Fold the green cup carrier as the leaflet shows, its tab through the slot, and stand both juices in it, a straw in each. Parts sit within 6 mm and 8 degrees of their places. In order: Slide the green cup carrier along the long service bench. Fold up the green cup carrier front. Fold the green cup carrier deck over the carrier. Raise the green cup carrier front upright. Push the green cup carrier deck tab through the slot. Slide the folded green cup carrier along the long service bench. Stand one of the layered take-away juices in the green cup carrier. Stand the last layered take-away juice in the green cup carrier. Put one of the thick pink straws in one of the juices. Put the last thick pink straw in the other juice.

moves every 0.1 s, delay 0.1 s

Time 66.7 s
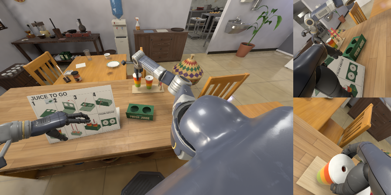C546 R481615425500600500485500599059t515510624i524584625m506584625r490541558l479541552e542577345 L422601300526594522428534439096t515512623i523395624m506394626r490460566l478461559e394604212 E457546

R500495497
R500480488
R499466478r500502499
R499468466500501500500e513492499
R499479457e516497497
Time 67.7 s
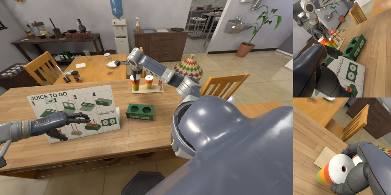C546 R479602393500600501488499599059t515510624i524584625m506584625r490543556l478542551e554578342 L422601300526594522428534439096t515512623i523395624m506394626r490460566l478461559e394604212 E457546

R498499450e501506498
R498500451499501500500e498504499
R498503452499501500500
R499510454e496508499
R498515458499501500500e499499501
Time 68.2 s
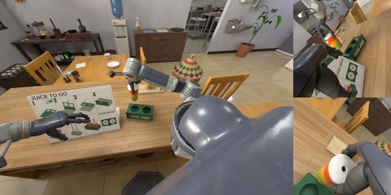C546 R478603367500600501490499600059t515510624i524584625m506584625r490543556l478542551e554581341 L422601300526594522428534439096t515512623i523395624m506394626r490460566l478461559e394604212 E457546

R499511474e500494502
hold
hold
hold
hold
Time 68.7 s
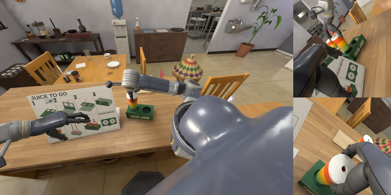C546 R478607358500600500491500600059t515510624i524584625m506584625r490543556l478542551e555580341 L422600301526594522428534439096t515512623i523395624m506394626r490460566l478461559e394604212 E457546

hold
R501498498
R502498498
hold
hold
hold
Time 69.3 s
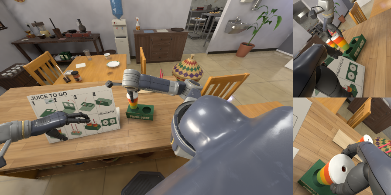C546 R478607358500600500491500600059t515510624i524584625m506584625r490543556l478542551e555580341 L422600301526594522428534439096t515512623i523395624m506394626r490460566l478461559e394604212 E457546

R499511499
R499523499
R500527498
R501525498e504510494
R501523499e504509494
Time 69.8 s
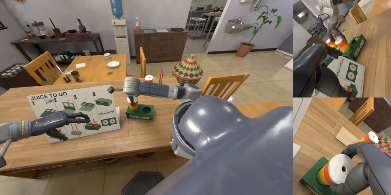C546 R478619358500600500491500600059t515510624i524584625m506584625r490543556l478542551e557586338 L422601300526594522428534439096t515512623i523395624m506394626r490460566l478461559e394604212 E457546

R500521499e502508495
R500517498
R501512499
R501505499
hold
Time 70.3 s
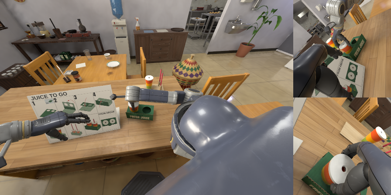C546 R478627358499600500491500600059t516510624i524584625m506584625r490543556l478542551e558589336 L422601301526594522428534439096t515512623i523395624m506394626r490460566l478461559e394604212 E457546

hold
R500500499
Rt501521497i499489499m500490498
Rt500507500i499496500m500497500
Rt500499500i500501500m500501500
Rt500498500i500502500m500502500
Rt500497500i500503500m500503500
Rt500497500i500504500m500504500
Rt500488500i500511500m500511500r500498504l500499502
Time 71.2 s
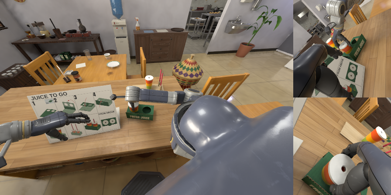C546 R478628358500600500491500600067t516506624i524588625m506588625r490543556l478542551e558589336 L422601301526594522428534439096t515512623i523395624m506394626r490460566l478461559e394604212 E457546

Rt500483499i500513500m500518500r500499504l501498505
Rt500485499i499511500r500498507l500499504
hold
Ri500504499r500501503l500500502
Rr500500502
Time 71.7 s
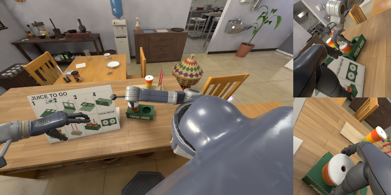C546 R478628358500600500491500600096t516488623i524604625m506606626r490541564l478540557e558590336 L422601301526594522428534439096t515512623i523395624m506394626r490460566l478461559e394604212 E457546

Rr500500502
Rl500500502
Rr500500501
Rl501500501
hold
Rl501499501
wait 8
R501496499
R501478500
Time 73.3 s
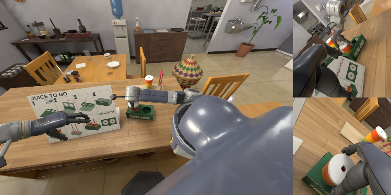C546 R478627358500600500491500600096t516488623i524605624m506606626r490541566l479539560e558589336 L422601301526594522428534439096t515512623i523395624m506394626r490460566l478461559e394604212 E457546

R502461504
R507466519e502481507
R513481534500501499500e511484502
R517491543e513489498
R518496546
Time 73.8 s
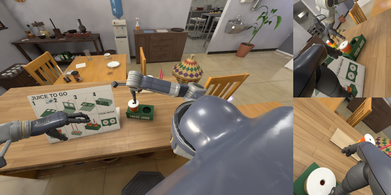C546 R483614372501600500492500600096t516488623i524605624m506606626r490541566l479539560e561581338 L422601301526594522428534439096t515512623i523395624m506394626r490460566l478461559e394604212 E457546

R519497546500501501500
R518497546
R518498545501501500500e502493501
R517498545e500491503
R517497545501501500500e496492505
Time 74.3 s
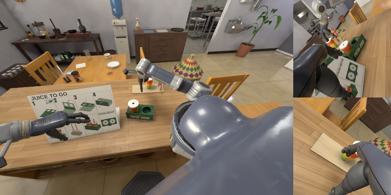C546 R493613398500600499493501600096t516488623i524605624m506606626r490541566l479539560e564578338 L422601301526594522428534439096t515512623i523395624m506394626r490460566l478461559e394604212 E457546

R517497545501502500500e493493506
R517498545e490492507
R517497546
R517497545501501500500
R516498542
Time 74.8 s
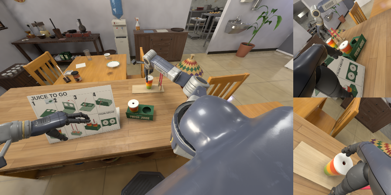C546 R502612424500600499496501600096t516488623i524605624m506606626r490541566l479539560e558574342 L422601300526594522428534439096t515512623i523395624m506394626r490460566l478461559e394604212 E457546

R510499525
hold
hold
hold
hold
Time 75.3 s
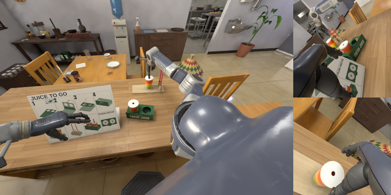C546 R505612431500600500496500600096t516488623i524605624m506606626r490541566l479539560e555573343 L422601300526594522428534439096t515512623i523395624m506394626r490460566l478461559e394604212 E457546

hold
R499499499
R499499499
hold
hold
R502510499t499508502i500496501m500495500
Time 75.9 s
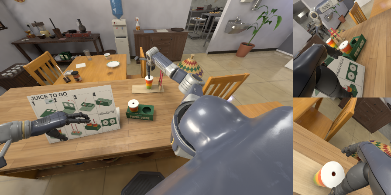C546 R505612431500600500496500600096t516488623i524605624m506606626r490541566l479539560e555573343 L422601300526594522428534439096t515512623i523395624m506394626r490460566l478461559e394604212 E457546

R503521500
R503523500i500494501m500496500e499509498
R501520499i500495500m500496500e499506499
R501518499i500496500m500495500
R500516499t501498500i500496500
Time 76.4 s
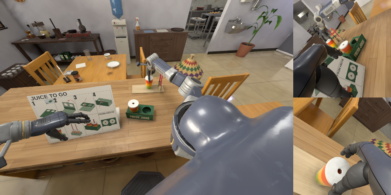C546 R506622431500600500496500600088t514496625i524597626m506599625r490541566l479539560e555577342 L422601300526594522428534439096t515512623i523395624m506394626r490460566l478461559e394604212 E457546

R500509498t501496500i500496500m500495500
Rt500496499i500496500m500495500
Ri500496500m500495500
Ri500496500m500495500
Ri500496500m500495500
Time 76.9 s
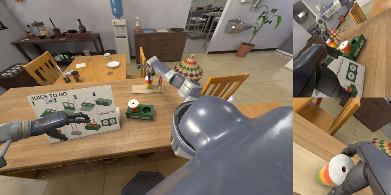C546 R506626431500600500496500600084t515492624i524591626m506592625r490541566l479539560e555579342 L422601300526594522428534439096t515512623i523395624m506394626r490460566l478461559e394604212 E457546

Ri500496500m500495500
Ri500496500m500495500
Ri500496500m500495500
Ri500496500m500495500
Ri500496500m500499500
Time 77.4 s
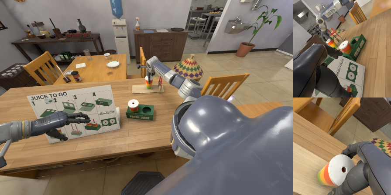C546 R506626431500600500496500600077t515492624i524584626m506584626r490541566l479539560e555579342 L422601300526594522428534439096t515512623i523395624m506394626r490460566l478461559e394604212 E457546

R500497499i500496500m500501500
R500495499i500495500
R499492498t500507502i500498500m500496500l500500499
R499489498t500517503i499495500m500491499r500500498l500500498
R500486498t501526502i499491498m500487497r500500497l501500497
